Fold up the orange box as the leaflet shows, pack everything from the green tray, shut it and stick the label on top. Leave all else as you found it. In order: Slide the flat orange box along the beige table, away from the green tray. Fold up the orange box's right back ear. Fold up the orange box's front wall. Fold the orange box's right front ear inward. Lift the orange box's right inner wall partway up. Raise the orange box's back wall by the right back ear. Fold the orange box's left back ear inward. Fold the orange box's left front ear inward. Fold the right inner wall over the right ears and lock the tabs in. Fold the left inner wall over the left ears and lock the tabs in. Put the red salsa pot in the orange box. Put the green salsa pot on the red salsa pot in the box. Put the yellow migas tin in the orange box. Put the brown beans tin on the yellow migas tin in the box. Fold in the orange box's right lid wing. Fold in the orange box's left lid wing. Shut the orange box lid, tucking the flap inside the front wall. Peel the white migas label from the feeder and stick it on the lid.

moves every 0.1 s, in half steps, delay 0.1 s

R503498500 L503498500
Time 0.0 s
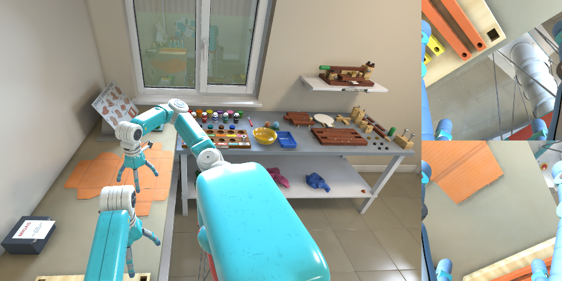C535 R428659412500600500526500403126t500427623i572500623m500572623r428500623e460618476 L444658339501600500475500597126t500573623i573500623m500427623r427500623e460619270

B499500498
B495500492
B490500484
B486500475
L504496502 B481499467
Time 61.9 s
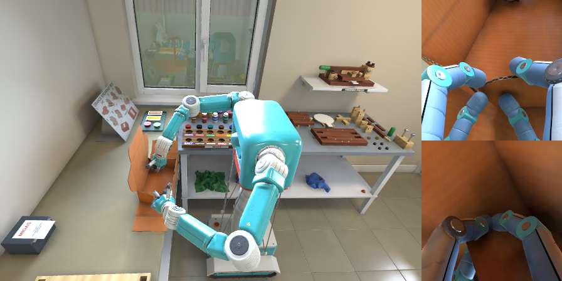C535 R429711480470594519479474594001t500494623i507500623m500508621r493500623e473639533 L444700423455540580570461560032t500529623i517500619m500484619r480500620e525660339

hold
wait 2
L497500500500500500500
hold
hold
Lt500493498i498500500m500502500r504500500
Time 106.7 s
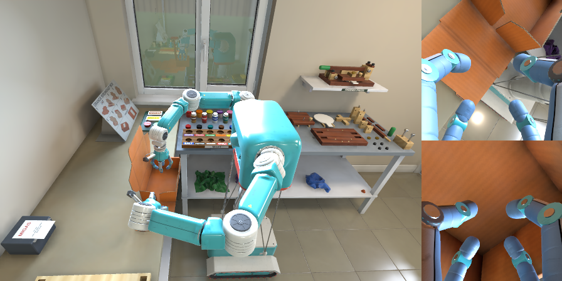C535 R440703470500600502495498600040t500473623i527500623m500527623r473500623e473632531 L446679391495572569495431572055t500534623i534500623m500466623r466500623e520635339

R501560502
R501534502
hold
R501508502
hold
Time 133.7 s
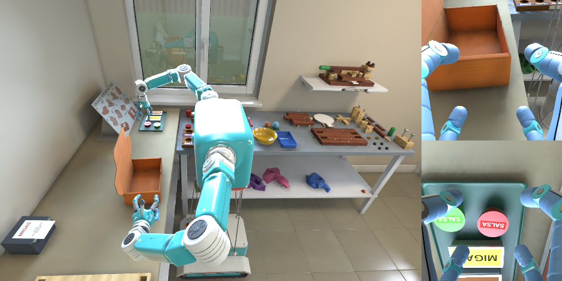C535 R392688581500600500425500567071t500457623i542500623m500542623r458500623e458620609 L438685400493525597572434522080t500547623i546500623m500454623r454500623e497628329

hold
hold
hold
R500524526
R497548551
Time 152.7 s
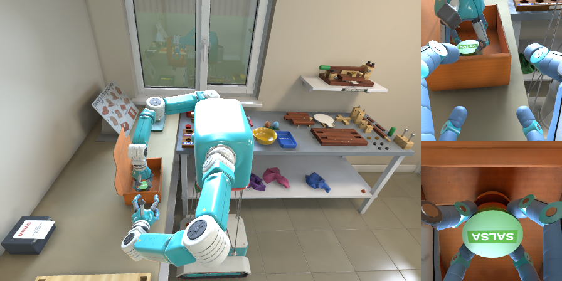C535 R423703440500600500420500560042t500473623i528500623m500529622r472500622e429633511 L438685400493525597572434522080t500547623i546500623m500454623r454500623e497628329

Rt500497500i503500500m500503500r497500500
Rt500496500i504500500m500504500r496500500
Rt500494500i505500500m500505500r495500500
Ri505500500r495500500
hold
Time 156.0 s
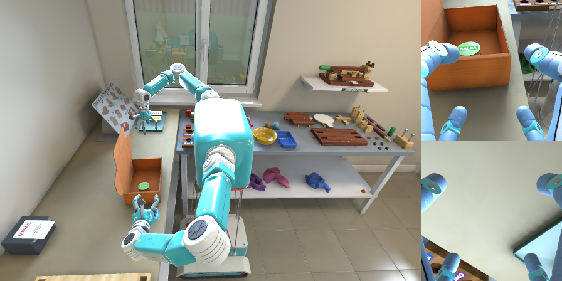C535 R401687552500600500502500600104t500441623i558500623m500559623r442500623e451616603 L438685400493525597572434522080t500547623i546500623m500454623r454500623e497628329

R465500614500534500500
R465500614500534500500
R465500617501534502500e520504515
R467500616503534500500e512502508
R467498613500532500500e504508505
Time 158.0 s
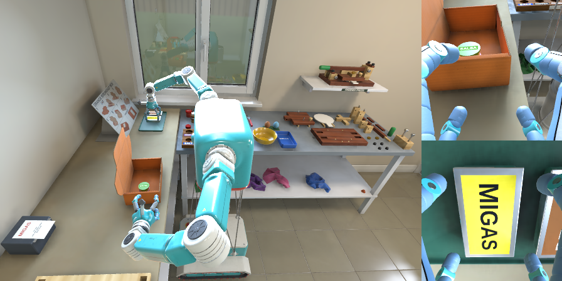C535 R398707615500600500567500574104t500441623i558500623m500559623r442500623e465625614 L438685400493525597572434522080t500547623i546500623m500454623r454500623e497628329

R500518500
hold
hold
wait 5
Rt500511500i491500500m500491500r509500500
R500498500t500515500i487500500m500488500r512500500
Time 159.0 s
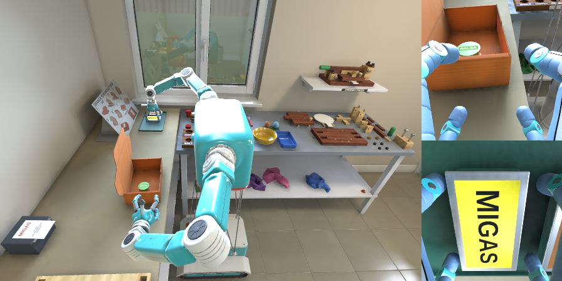C535 R398710615500600500567500574104t500442623i558500623m500559623r442500623e464626614 L438685400493525597572434522080t500547623i546500623m500454623r454500623e497628329

Ri487500500m500488500r512500500
Rt500494500i488500500m500488500r512500500
Ri500500501m500488500r512500500
Rt500497500i495500500m500496500r504500500
Rt500507500i489500499m500490499r511500499
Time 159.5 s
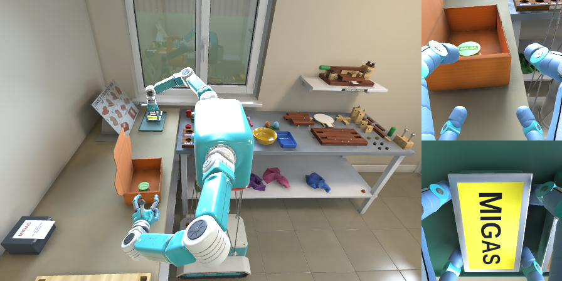C535 R398710615500600500567500574085t500446623i546500623m500545623r455500623e464626614 L438685400493525597572434522080t500547623i546500623m500454623r454500623e497628329

Rt500513500i482500497m500484497r517500497
Rr518500497
Rt500507500
hold
Rm500485498
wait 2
R501460494500498500500
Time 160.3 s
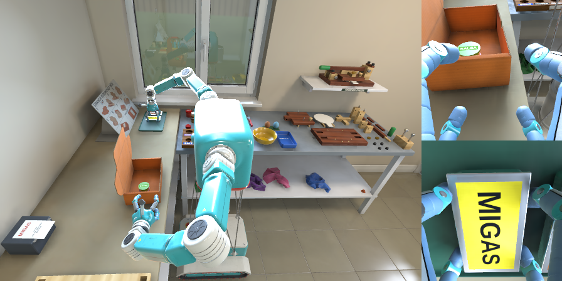C535 R398710615500600500567500574079t500451623i542500623m500543623r455500623e464626614 L438685400493525597572434522080t500547623i546500623m500454623r454500623e497628329

R503426485500494500500
R509420460500488500500
R512430434500480500500
R512440412500472500500
R515446396500468500500
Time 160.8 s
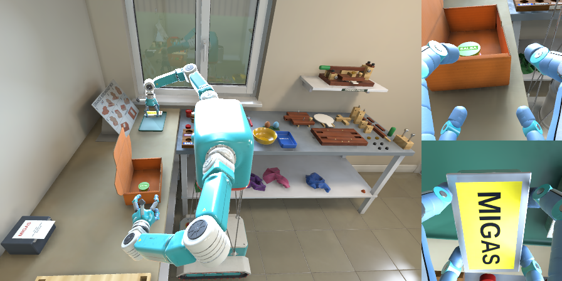C535 R399693604500600500557500582079t500451623i542500623m500543623r455500623e468620615 L438685400493525597572434522080t500547623i546500623m500454623r454500623e497628329

R517454392500466500500e493478491
R516464391500464500500
R518478387499464498500
R517488382499464498500
R518494384500464500500
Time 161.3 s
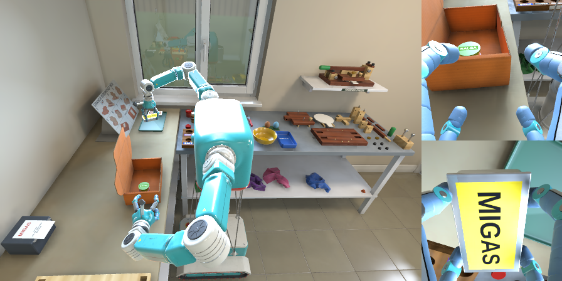C535 R404685574500600500527500596079t500451623i542500623m500543623r455500623e465615612 L438685400493525597572434522080t500547623i546500623m500454623r454500623e497628329

R517496382500462500500e447496465
R517496382500464500500i486501498m499485498r517501498e441496458
R517496382500464500500i486501498m499485498r517501498e437496450
R517498382499462498500i486501498m499485498r517501498
R518498381499462498500i486502498m499485498r517502498
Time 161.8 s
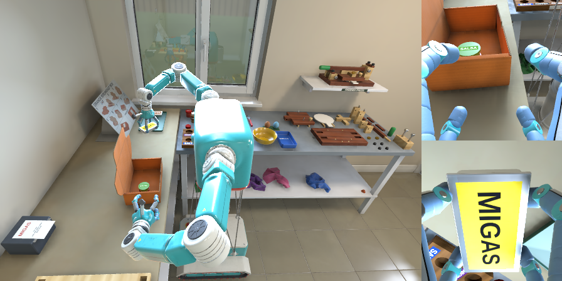C535 R408684541500600501492499600079t500451623i542500623m500543623r455500623e450615602 L438685400493525597572434522080t500547623i546500623m500454623r454500623e497628329

R519498383498464501500i486502498m499485498r517502498
R518496384498464501500i486502498m498485498r517502498
R517496382500462500500i486502498m498485498r517502498e444498409
R518496381500462500500i486502498m498485498r517502498
R518496381498464501500i486502498m498485498r517502498
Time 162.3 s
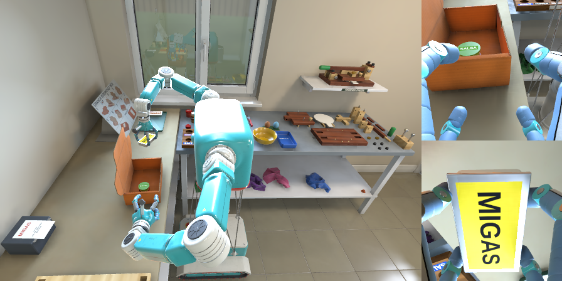C535 R413684506500600501454499589079t500451623i542500623m500543623r455500623e430615575 L438685400493525597572434522080t500547623i546500623m500454623r454500623e497628329

R518496381497464500500i486502498m498485498r517502498
R518496381499462498500i486502498m498485498r517502498
R518496381500462500500i486502498m498485498r517502498
R519498383500464500500i486502498m498485498r517502498
R518496391498466501500i486502498m498485498r517502498e499504396
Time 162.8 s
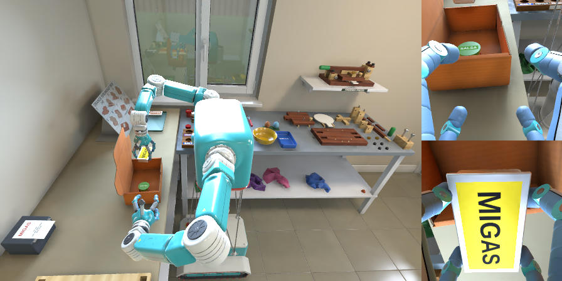C535 R418684473500600501426500568079t500451623i542500623m500543623r455500623e423619545 L438685400493525597572434522080t500547623i546500623m500454623r454500623e497628329

R512496434498478501500i486502498m498485498r517502498
R504496479i486502498m498485498r517502498
Ri486502498m498485498r517502498
R501498502i486502498m498485498r517502498
Ri486502498m498485498r517502498
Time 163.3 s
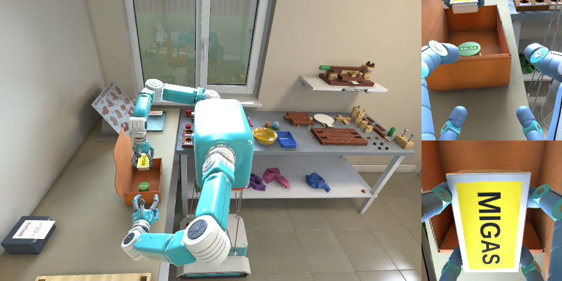C535 R419684465500600500420500560079t500451623i542500623m500543623r455500623e423619536 L438685400493525597572434522080t500547623i546500623m500454623r454500623e497628329

Ri487503498m498485498r517503498
Ri487503498m498485498r517503498
R504498502i487503498m498485498r517503498
Ri487503498m498485498r517503498
Ri487503498m498485498r517503497
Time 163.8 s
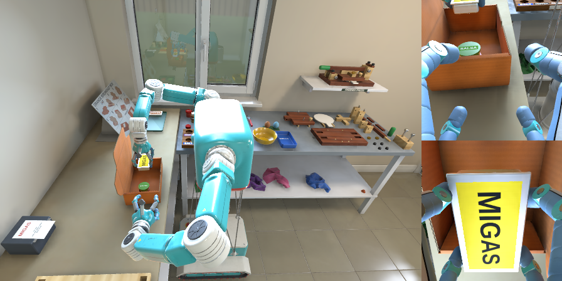C535 R420685465500600500420500560079t500451623i542500623m500543623r455500623e423619537 L438685400493525597572434522080t500547623i546500623m500454623r454500623e497628329

Ri487503498m497485498r517503497
Ri487503498m497485498r517503497
R500510500i487503498m497484498r517503498
R502534499i487503498m497484498r517503498
R502556499i487503498m497484498r517503498
R502568499i487503498m497484498r517503498
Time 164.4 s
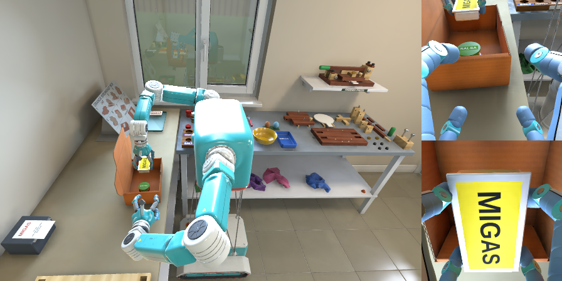C535 R420690465500600500420500560079t500451623i542500623m500543623r455500623e423621536 L438685400493525597572434522080t500547623i546500623m500454623r454500623e497628329

R501572502i487503498m497484498r517503498
R503566500i487503498m497484497r517503497
R503550500i487503498m497484497r517503497
R500536500i487503498m497484497r517503497
R500520500i487503498m497485498r517503498
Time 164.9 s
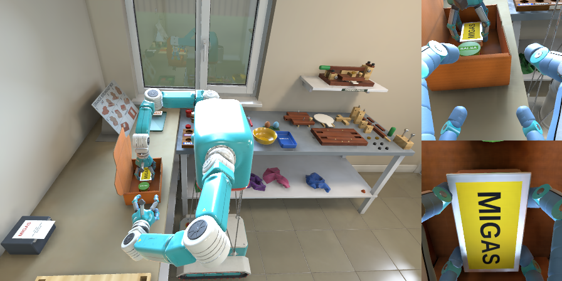C535 R420708465500600500420500560079t500451623i542500623m500543623r455500623e422633534 L438685400493525597572434522080t500547623i546500623m500454623r454500623e497628329

R501506502i487503498m497486498r517503498
Ri487503498m497485497r517503497
Ri487503498m497484497r517503497
R502496499i487503498m497484497r517503497
Rt500503500i494502499m498492499r508502499
Rt500501500i499500500m500500501r500500501
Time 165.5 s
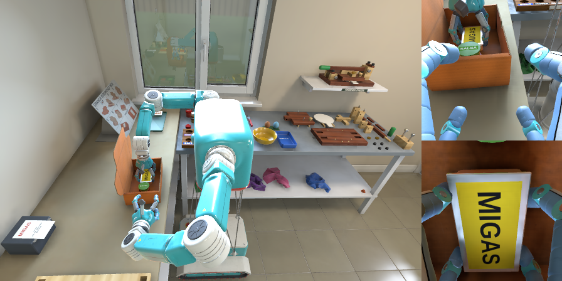C535 R420710465500600500420500560079t500451623i542500623m500543623r455500623e422633534 L438685400493525597572434522080t500547623i546500623m500454623r454500623e497628329

Rt500498500i501500500m500501500r499500500
Rt500497500i503500500m500502500r498500500
Rt500496500i504500500m500503500r497500500
Rt500493500i512500500m500510500r492500500
Ri513500500m500511500r491500500
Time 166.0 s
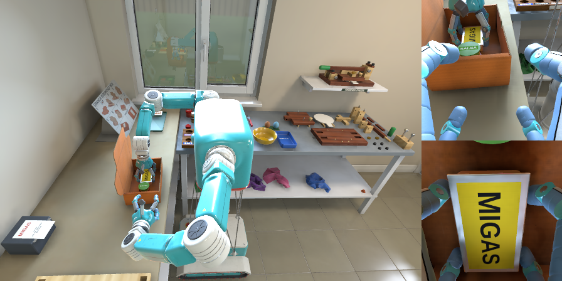C535 R420710465500600500420500560087t500447623i546500623m500547624r451500624e422633534 L438685400493525597572434522080t500547623i546500623m500454623r454500623e497628329

Rt500498500i508500500m500508500r494500500
Rt500502500i502500500m500503500r498500500
Rm500500499
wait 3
R501456502t500496500i503500500m500504501r497500500
R501412502m500504501
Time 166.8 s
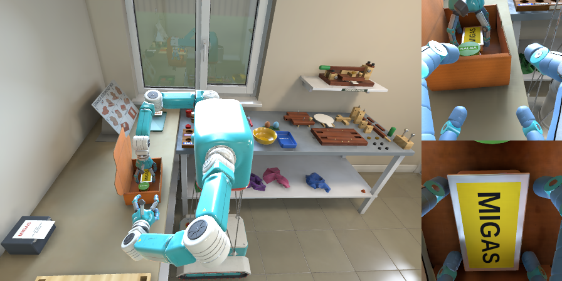C535 R420709465500600500420500560097t500445623i555500623m500555623r444500624e422631535 L438685400493525597572434522080t500547623i546500623m500454623r454500623e497628329

R501398504500502500500i503500500m500503500
R501408514500506500500
R500432538500518500500
R497456567500530500500
R493478595500542500500e507474586
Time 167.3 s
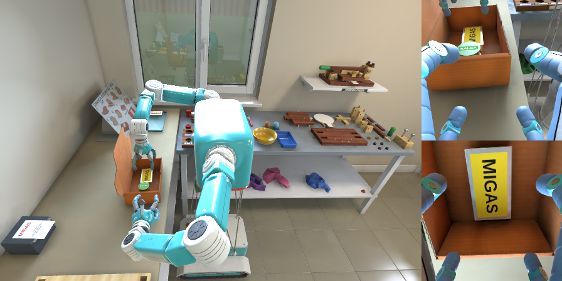C535 R419686471500600500426500568104t500441624i558500623m500559623r442500624e423619545 L438685400493525597572434522080t500547623i546500623m500454623r454500623e497628329

R491494611500550500500e513482604
R489502618502548499500e521488611
R486502621502544499500
R479500621500538500500
R474502622500532500500
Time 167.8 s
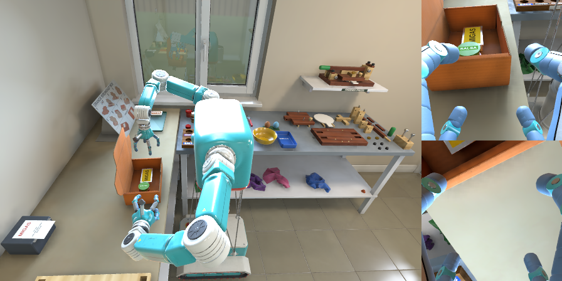C535 R416685498500600500458500591104t500441624i558500623m500559623r442500624e428616569 L438685400493525597572434522080t500547623i546500623m500454623r454500623e497628329

R473500621500528500500
R473500621502528499500
R472500622502528499500e558498577
R472498622501528502500e561494567
R472498622501528502500e559498558
